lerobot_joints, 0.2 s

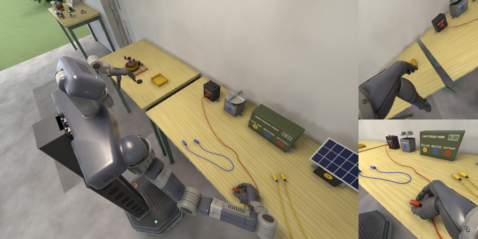R joints 68 47 -10 50 57 -114 -49, 377 -491 14, -18 59 -79, 96 28 0, 7, tips 16 31 125, 16 63 125, 6 44 74, -10 41 66, -21 40 59. L joints -76 -66 140 125 89 -107 8, 287 393 230, 0 0 -100, -100 0 0, 96, tips 15 12 123, 21 -106 124, 4 -106 125, -13 -107 122, -28 -104 102. Torso joints 571. Base. Camera 73 -593 925, 31 56 -77, 78 -61 -12
{"right_j1.pos": 67.5, "right_j2.pos": 47.3, "right_j3.pos": -10.2, "right_j4.pos": 49.7, "right_j5.pos": 57.4, "right_j6.pos": -113.8, "right_j7.pos": -49.1, "right_grip.pos": 8, "right_thumb_x.pos": 16.3, "right_thumb_y.pos": 31.2, "right_thumb_z.pos": 124.6, "right_index_x.pos": 15.6, "right_index_y.pos": 63.3, "right_index_z.pos": 125.5, "right_middle_x.pos": 5.9, "right_middle_y.pos": 43.7, "right_middle_z.pos": 74.0, "right_ring_x.pos": -10.3, "right_ring_y.pos": 40.5, "right_ring_z.pos": 66.2, "right_little_x.pos": -21.4, "right_little_y.pos": 39.6, "right_little_z.pos": 59.1, "left_j1.pos": -75.7, "left_j2.pos": -66.1, "left_j3.pos": 139.6, "left_j4.pos": 124.9, "left_j5.pos": 88.6, "left_j6.pos": -107.0, "left_j7.pos": 7.9, "left_grip.pos": 100, "left_thumb_x.pos": 15.0, "left_thumb_y.pos": 12.0, "left_thumb_z.pos": 123.1, "left_index_x.pos": 21.1, "left_index_y.pos": -105.7, "left_index_z.pos": 124.2, "left_middle_x.pos": 4.0, "left_middle_y.pos": -106.2, "left_middle_z.pos": 125.3, "left_ring_x.pos": -12.5, "left_ring_y.pos": -106.9, "left_ring_z.pos": 121.5, "left_little_x.pos": -28.1, "left_little_y.pos": -104.4, "left_little_z.pos": 102.2, "t1.pos": 570.6, "forward.pos": 0.0, "left.pos": 0.0, "turn_left.pos": 0.0}

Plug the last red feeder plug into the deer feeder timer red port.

{"right_j1.pos": 67.5, "right_j2.pos": 47.2, "right_j3.pos": -10.2, "right_j4.pos": 49.5, "right_j5.pos": 57.3, "right_j6.pos": -113.7, "right_j7.pos": -49.1, "right_grip.pos": 1, "right_thumb_x.pos": 15.3, "right_thumb_y.pos": 36.2, "right_thumb_z.pos": 124.6, "right_index_x.pos": 15.6, "right_index_y.pos": 58.3, "right_index_z.pos": 125.5, "right_middle_x.pos": 5.7, "right_middle_y.pos": 43.9, "right_middle_z.pos": 74.2, "right_ring_x.pos": -10.4, "right_ring_y.pos": 40.5, "right_ring_z.pos": 65.8, "right_little_x.pos": -21.1, "right_little_y.pos": 39.6, "right_little_z.pos": 59.1, "left_j1.pos": -75.7, "left_j2.pos": -66.2, "left_j3.pos": 139.6, "left_j4.pos": 124.9, "left_j5.pos": 88.6, "left_j6.pos": -107.0, "left_j7.pos": 7.9, "left_grip.pos": 100, "left_thumb_x.pos": 15.0, "left_thumb_y.pos": 12.0, "left_thumb_z.pos": 123.1, "left_index_x.pos": 21.1, "left_index_y.pos": -105.7, "left_index_z.pos": 124.2, "left_middle_x.pos": 4.0, "left_middle_y.pos": -106.2, "left_middle_z.pos": 125.3, "left_ring_x.pos": -12.5, "left_ring_y.pos": -106.9, "left_ring_z.pos": 121.5, "left_little_x.pos": -28.1, "left_little_y.pos": -104.4, "left_little_z.pos": 102.2, "t1.pos": 570.5, "forward.pos": 0.2, "left.pos": 0.1, "turn_left.pos": 0.0}
